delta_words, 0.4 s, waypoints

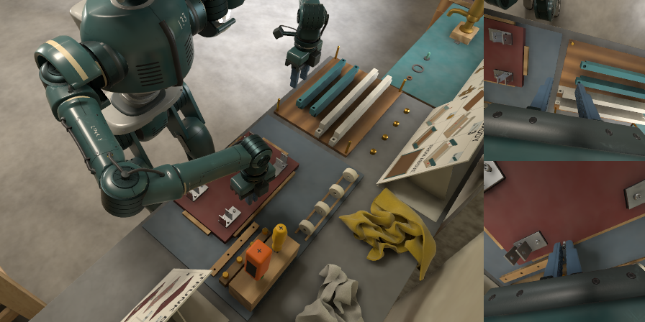R 47 892 523, 0 100 -1, 80 0 60, 8. L 188 768 863, -1 100 -1, 65 2 76, 40. Base. Camera 963, 2 81 59, 100 -2 0

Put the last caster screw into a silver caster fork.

R left 15 up 3 away 111 cw 28 close 8 L right 0 tipaway 1 B499500500
